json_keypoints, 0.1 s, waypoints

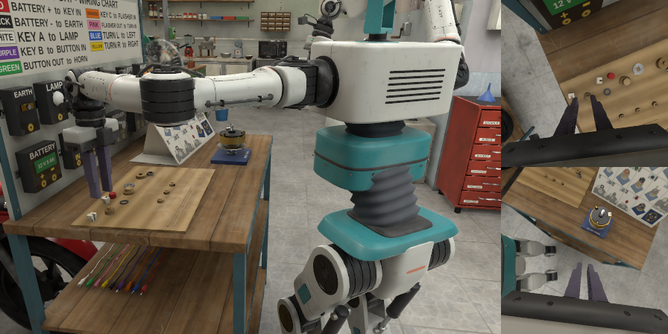R 422 -26 1089, 7 29 -96, 97 -23 0, 14. L 238 660 895, 0 0 -100, 72 -69 0, 30. Base. Camera -633 664 1264, 85 -40 -36, -42 -91 1
{"right": {"points": [413.2, -60.5, 1203.6, 405.6, -22.3, 1088.8, 438.2, -30.2, 1088.9]}, "left": {"points": [237.7, 660.4, 1015.4, 256.0, 642.5, 895.4, 219.8, 677.5, 895.3]}, "base": [0.0, 0.0, 0.000]}

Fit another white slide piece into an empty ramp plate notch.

{"right": {"points": [413.4, -60.4, 1203.1, 405.8, -21.8, 1088.5, 438.5, -29.7, 1088.6]}, "left": {"points": [216.8, 690.1, 992.2, 234.9, 673.0, 872.2, 197.9, 707.0, 872.3]}, "base": [-0.3, 0.1, 0.000]}
